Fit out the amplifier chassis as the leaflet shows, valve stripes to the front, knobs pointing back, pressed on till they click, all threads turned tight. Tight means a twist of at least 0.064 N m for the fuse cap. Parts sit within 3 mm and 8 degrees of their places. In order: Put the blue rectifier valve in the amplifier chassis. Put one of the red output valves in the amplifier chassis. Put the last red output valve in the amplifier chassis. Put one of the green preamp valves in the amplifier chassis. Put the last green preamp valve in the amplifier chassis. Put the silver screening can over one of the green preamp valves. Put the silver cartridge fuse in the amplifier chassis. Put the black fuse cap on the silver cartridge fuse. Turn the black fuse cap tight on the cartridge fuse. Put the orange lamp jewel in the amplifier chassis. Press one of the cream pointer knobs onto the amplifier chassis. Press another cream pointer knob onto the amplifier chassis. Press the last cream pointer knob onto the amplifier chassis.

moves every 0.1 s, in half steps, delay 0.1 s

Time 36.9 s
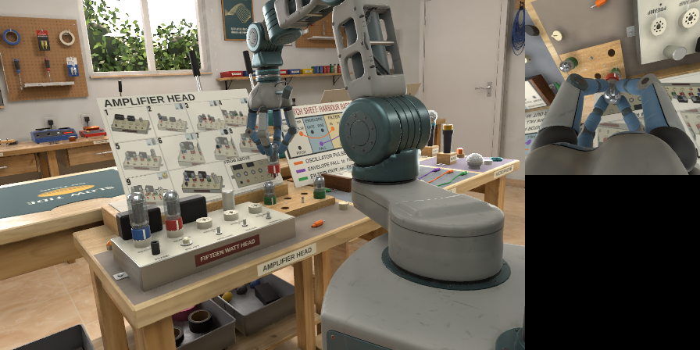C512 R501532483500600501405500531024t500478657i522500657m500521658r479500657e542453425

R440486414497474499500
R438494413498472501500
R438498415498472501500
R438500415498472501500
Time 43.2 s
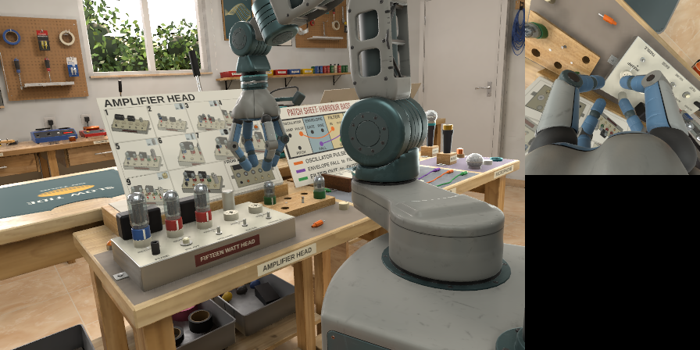C512 R501538466500600500412500452042t500469657i530500658m500530658r469500658e549452417

R578522570500482500500
R579522572502482499500
R579522572502482499500
R578524570502482499500
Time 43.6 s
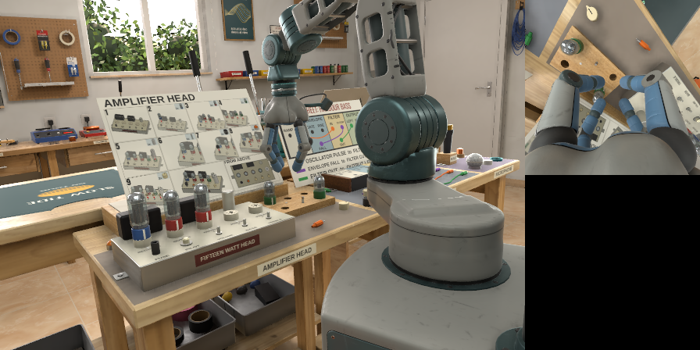C512 R518543481500600499420500440042t500469657i530500658m500530658r469500658e553453424

R571524565502484499500
R562524556502486499500
R550522544503488501500
R536524531503492501500
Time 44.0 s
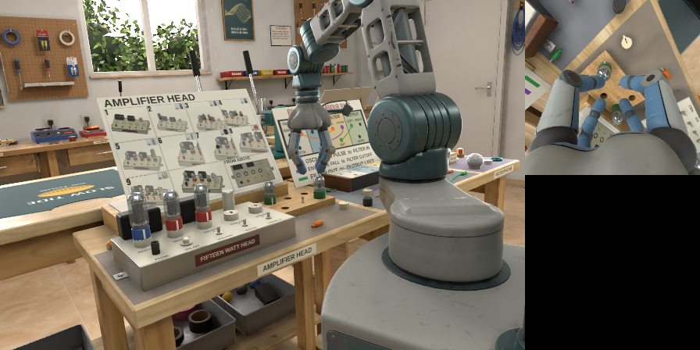C512 R531549493500600500427500431042t500469657i530500658m500530658r469500658e556455432

R518530518
R505536506
R500536500500500500500
R501532497e503508514
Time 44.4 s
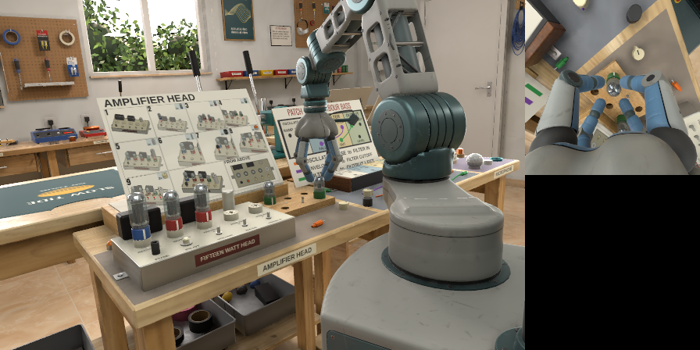C512 R534556495500600500428500430042t500469657i530500658m500530658r469500658e556457436

R500518500
hold
hold
hold
